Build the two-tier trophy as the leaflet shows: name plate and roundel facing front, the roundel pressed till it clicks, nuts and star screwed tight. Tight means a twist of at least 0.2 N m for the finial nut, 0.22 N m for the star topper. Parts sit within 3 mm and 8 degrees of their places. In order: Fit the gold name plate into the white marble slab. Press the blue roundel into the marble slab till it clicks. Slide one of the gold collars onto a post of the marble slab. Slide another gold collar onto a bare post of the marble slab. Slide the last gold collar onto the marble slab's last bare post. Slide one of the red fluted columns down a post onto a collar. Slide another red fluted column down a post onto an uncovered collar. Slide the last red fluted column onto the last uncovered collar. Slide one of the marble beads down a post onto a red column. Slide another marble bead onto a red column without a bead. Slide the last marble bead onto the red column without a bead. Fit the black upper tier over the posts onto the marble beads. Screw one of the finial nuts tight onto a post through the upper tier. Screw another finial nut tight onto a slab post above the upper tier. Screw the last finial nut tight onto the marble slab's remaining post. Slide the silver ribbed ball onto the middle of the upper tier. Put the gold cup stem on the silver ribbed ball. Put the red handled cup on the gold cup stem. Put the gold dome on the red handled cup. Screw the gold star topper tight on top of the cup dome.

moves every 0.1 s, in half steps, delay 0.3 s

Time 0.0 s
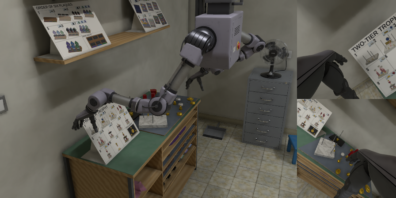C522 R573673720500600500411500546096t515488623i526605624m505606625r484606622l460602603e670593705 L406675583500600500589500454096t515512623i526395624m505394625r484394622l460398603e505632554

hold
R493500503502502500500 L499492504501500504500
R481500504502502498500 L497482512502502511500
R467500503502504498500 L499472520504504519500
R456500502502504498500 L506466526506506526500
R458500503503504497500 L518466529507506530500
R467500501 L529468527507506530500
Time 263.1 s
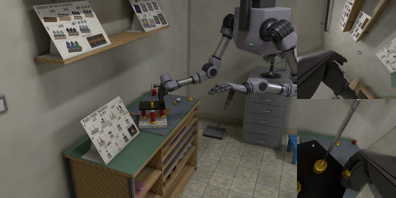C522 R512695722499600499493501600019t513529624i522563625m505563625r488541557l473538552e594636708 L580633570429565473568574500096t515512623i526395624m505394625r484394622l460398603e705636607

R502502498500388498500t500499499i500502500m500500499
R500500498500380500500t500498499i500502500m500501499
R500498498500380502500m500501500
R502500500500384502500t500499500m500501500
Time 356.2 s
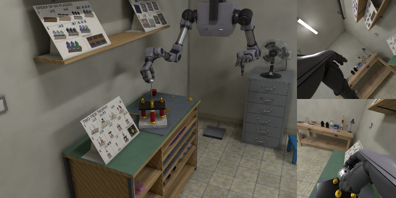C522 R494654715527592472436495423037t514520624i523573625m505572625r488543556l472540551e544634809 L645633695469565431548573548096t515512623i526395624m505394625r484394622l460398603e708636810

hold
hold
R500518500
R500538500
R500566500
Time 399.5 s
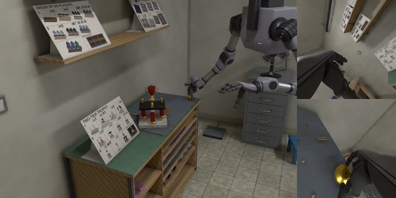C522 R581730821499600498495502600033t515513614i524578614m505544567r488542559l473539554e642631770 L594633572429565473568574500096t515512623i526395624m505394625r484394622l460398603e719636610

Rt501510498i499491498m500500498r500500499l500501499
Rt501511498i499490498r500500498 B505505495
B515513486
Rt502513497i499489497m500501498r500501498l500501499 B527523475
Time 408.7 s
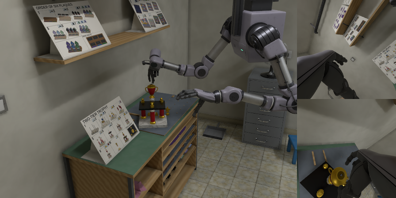C522 R496655715501599485484515598041t515508618i524584619m505544573r489540565l473538559e576629686 L538633554425565493566573483096t515512623i526395624m505394625r484394622l460398603e668636558

Rt500487505i501516505m500527543
Rt500483503i501513503m500552545
Rt501488501m500552528
Ri500505499m500538508
Rt501498499m500518500
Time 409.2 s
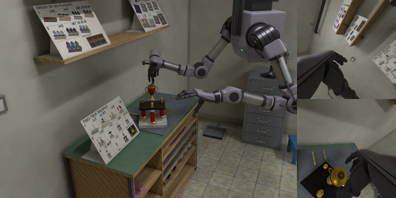C522 R496655715501599485484515598056t515501623i525595625m505548598r489540566l473538559e576629686 L538633554425565493566574483096t515512623i526395624m505394625r484394622l460398603e668636558

hold
Rt500499500
hold
R502500502t500508502i500496501m500499500
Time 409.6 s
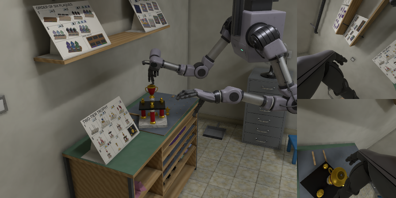C522 R496655715501599485484515598096t515489623i526605624m505605626r489540566l473538559e576629686 L538633554425565493566574483096t515512623i526395624m505394625r484394622l460398603e668636558

R513500513502494500500t500512501i499492501m500495499
R526504529504486501500t500514501i499490501m500492500
R543518545505476503500t499511500i499490500m500490500
R551534553507472504500t499510500i499490500m500489500
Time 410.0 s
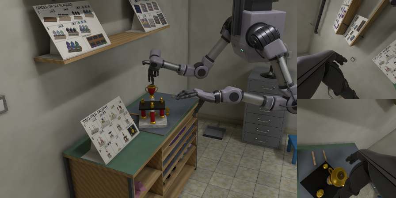C522 R496655715501599485484515598096t515492624i526603625m505605626r489540566l473538559e576629687 L538633554425565493566574483096t515512623i526395624m505394625r484394622l460398603e668636558

R553558553508474502500t500511500i499490500m500489500
R548578550506478501500t500512500i499489500m500489500
R542590542504480501500t500505500i499489500m500489500
R540596540505482503500t500503500i500496500m500489500
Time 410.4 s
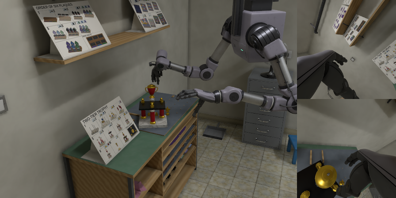C522 R504660725501599490467510594070t515507625i524590626m505593625r489540566l473538559e587635694 L538633554425565493566573483096t515512623i526395624m505394625r484394622l460398603e668636558

R538598540505482503500t500502500i500496500m500495500
R538598540505482503500i500497500m500496500
R536596539505482503500m500499500
R537596535503482503500t501509499i500494499m500495499r500501498l500500499
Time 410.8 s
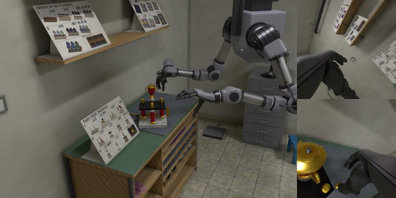C522 R513679734501600494454506589050t515515625i523579626m505579625r489540566l473538559e603640703 L538633554425565493566573483096t515512623i526395624m505394625r484394622l460398603e668636558

R537592535503482503500t500500499i500499500m500499500r500500501l500500501
R532582532505484503500t500499500i500501500r500500501
R522566521504490501500l500500501
R510544510502496500500
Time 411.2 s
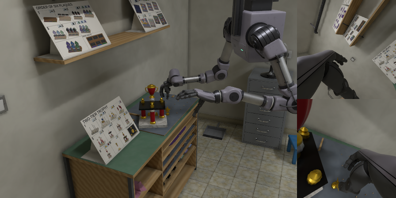C522 R521701743500600497442502581039t516521624i523574625m505575625r489540565l473538559e616641710 L538633554425565493566573483096t515512623i526395624m505394625r484394622l460398603e668636558

R502522502
hold
hold
hold
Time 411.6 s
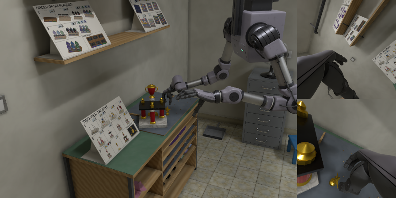C522 R524711746500600499438501578045t515517624i523576625m505576625r489540566l473538560e617641710 L538633554425565493566574483096t515512623i526395624m505394625r484394622l460398603e668636558

R500522500
R500544500
R500562500
R498566500
R500568502
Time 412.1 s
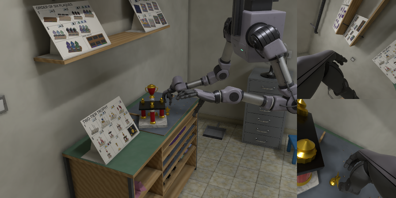C522 R524712746500600499438501578045t515517624i523576625m505576625r489540566l473538560e617641709 L538633554425565493566574483096t515512623i526395624m505394625r484394622l460398603e668636558

R500564502
R500550500
R500532498
R502516500
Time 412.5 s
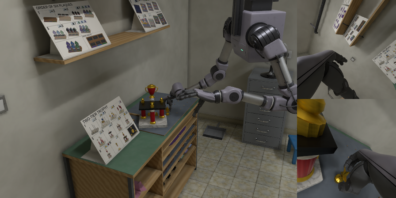C522 R524726746500600499438501578045t515517624i523576625m505576625r489540566l473538560e609641706 L538633554425565492566573483096t515512623i526395624m505394625r484394622l460398603e668636558

R502506500
hold
R500500500t500503500i500498500m500498500
Rt500506500i500495500m500495500
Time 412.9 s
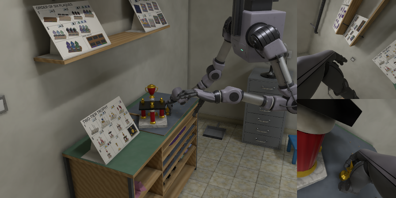C522 R524734746500600499438501578045t515517624i523576625m505576625r489540566l473538560e603640704 L538633554425565492566574483096t515512623i526395624m505394625r484394622l460398603e668636558

hold
Rt500505500i500495500m500495500
Rt500504500i500495500m500495500
Rt500504500i500495500m500495500
Rt500504500i499495500m500495500
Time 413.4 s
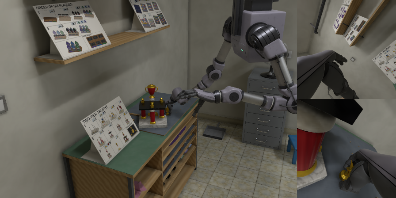C522 R524734746500600499438501578035t515522624i523572625m505572625r489540566l473538560e603640704 L538633554425565493566573483096t515512623i526395624m505394625r484394622l460398603e668636558

Rt500504500i499495500m500495500
Rt500505500i499494500m500495500
Rt500499500i500499500m500495500
R500498500t500506499i500496499m500498499
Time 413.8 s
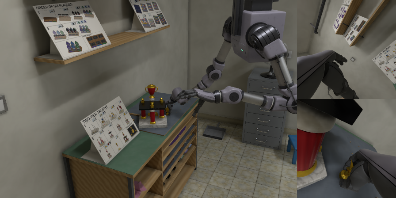C522 R524734746500600499438501578026t515526624i522567626m505567625r489540566l473538560e603640704 L538633554425565493566573483096t515512623i526395624m505394625r484394622l460398603e668636558

R500484500t502517495i499491497m500494497r500500498l500500498
R500468498t503528491i499487496m500491495r500500497
R509460488500492500500t502522493i499489496m500492496l500500497
R518462473500484500500i499488496m500491496r500500497
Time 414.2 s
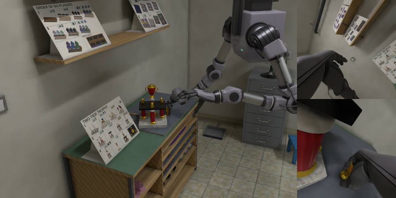C522 R524733746500600499438501578023t515525625i522564626m505563626r489540566l473538560e603640704 L538633554425565493566574483096t515512623i526395624m505394625r484394622l460398603e668636558

R530472458500474500500t503522493i499487496r500500497l500500498
R533482446500468500500t503525492i499486496m500489496l500500498
R538488441500464500500t504527490i499484495m500488495r500500497l500500498
R536490443498464500500t504529489l500500498
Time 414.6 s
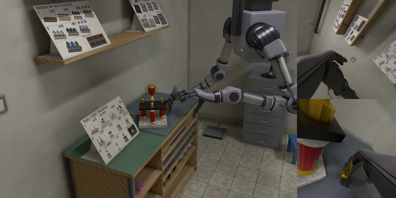C522 R526726744500600499434500575020t514528624i522564625m505563625r489540563l473538557e613642706 L538633554425565493566574483096t515512623i526395624m505394625r484394622l460398603e668636558

R537490445498464500500m500487494r500501497l500501498
R536488443498464500500l500501498
R538488441498464500500
R535490445500466500500i499483494r500501498l500501498
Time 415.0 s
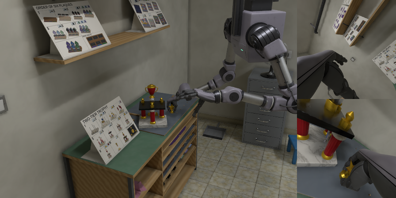C522 R534723731500600499416501554020t514529624i522564626m505562625r489540559l473538554e630643704 L538633554425565493566573483096t515512623i526395624m505394625r484394622l460398603e668636558

R529492455500474500500
R522494468498480500500
R510496484t504521493i499487496m500491496r500501499l500501499
R503498497t504520494
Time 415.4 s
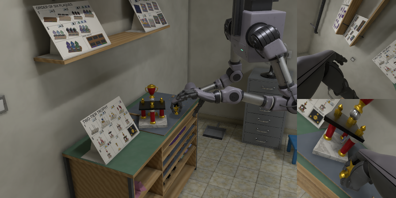C522 R541720721500600500406500534020t514529624i522564626m505562625r488541557l473539552e639643701 L538633554425565493566573483096t515512623i526395624m505394625r484394622l460398603e668636558

Rm500491497
hold
B499501500
R500500500 B497509500
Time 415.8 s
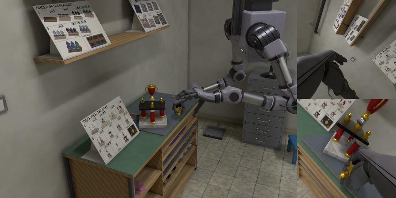C522 R544719716501600499403501526020t515528624i522564626m505562625r488543555l472540551e643643700 L538633554425565493566574483096t515512623i526395624m505394625r484394622l460398603e668636558

B494524500
B490539499
B488548499
B488547499
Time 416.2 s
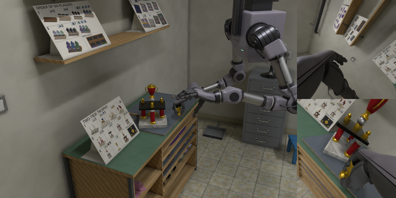C522 R545719715501600499403501526020t516528625i522564626m505562625r488543555l472540551e644643697 L538633553425565493566574483096t515512623i526395624m505394625r484394622l460398603e670636554

B490538499
B494522499
Rt502521493i499488496
hold
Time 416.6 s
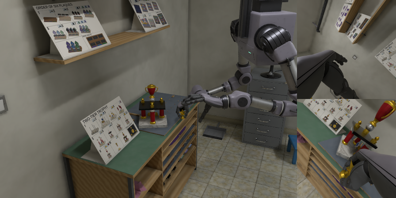C522 R551720696501600499403501526020t516528625i522564626m505562625r488543555l472540551e650643678 L544633534425565493566573482096t515512623i526395624m505394625r484394622l460398603e675636536

hold
hold
hold
hold
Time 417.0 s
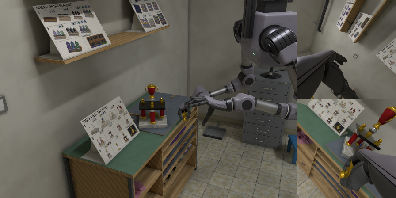C522 R552719693501600499403501526020t515528624i522564626m505562625r488543555l472540551e650643677 L545633531425565493565574482096t515512623i526395624m505394625r484394622l460398603e675636534

R491482504500494500500
R478462507500484500500
R461436516500474500500t502522493i499487496m500491496
R452420520498468500500t502521493i499488496
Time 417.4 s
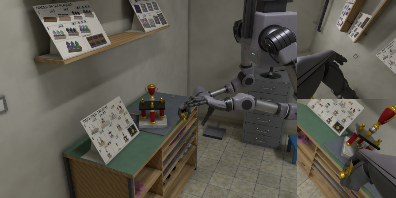C522 R552719693501600499403501526020t515528624i522564626m505562625r488543555l472540551e650643677 L545633531425565493565574482096t515512623i526395624m505394625r484394622l460398603e675636534

R446408520498464500500t502522493i499487496
R444404522498462500500t503525491i499486495m500490495
R444402522498460502500t503527490i499484495m500488495
R441400523498458502500t503525491i499486495m500489495
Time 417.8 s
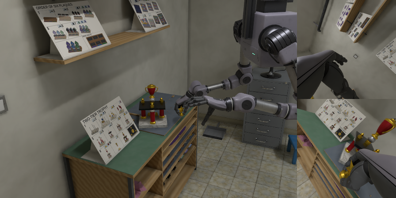C522 R545708696501600499401501510020t515528624i522564626m505562625r488543555l472540551e647641685 L545633531425565493565574482096t515512623i526395624m505394625r484394622l460398603e675636534

R444404522498460500500t504527490i499484495m500488495
R444404522498462500500t504528489
R441400523498460500500t504526491i499485495m500489495
R441402523496460499500t504528489i499483494m500487494
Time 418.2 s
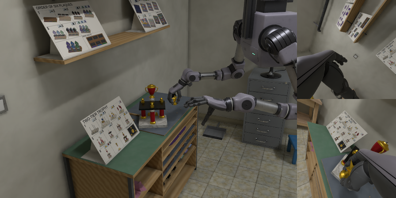C522 R534688700500600498402500482020t514529624i522564626m505562625r488543555l472540551e638636702 L545633531425565493565574482096t515512623i526395624m505394625r484394622l460398603e675636534

R441402523496460499500
R441406523498462500500
R432422527498462502500
R423444530498462502500
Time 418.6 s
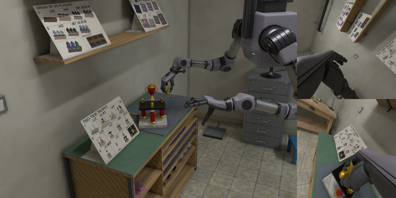C522 R522668704501600498411500455020t515529624i522564626m505562625r488543555l472540551e623626715 L545633531425565493565574482096t515512623i526395624m505394625r484394622l460398603e675636534

R414466534498462500500
R412484533500466500500
R435504522500476500500
R462514512502486500500
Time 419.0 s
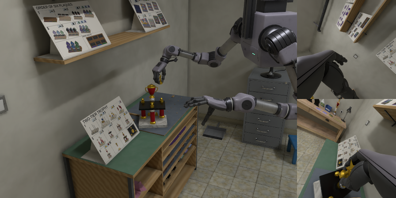C522 R506652711502600496429499430020t515529624i522564626m505562625r488543555l472540551e594616713 L545633531425565493565574482096t515512623i526395624m505394625r484394622l460398603e675636534

R487514505
R496506501502498500500
Rt504525492i499485495m500489495
Rt503520494i499487496m500491496
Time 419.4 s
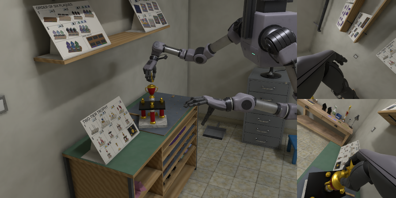C522 R495652714502600496440498420019t515529624i522564626m505562625r488543555l472540551e579609706 L545633531425565493565574483096t515512623i526395624m505394625r484394622l460398603e675636534

R500502500
R500508502499502504500
R500516502499504506500
R502518500
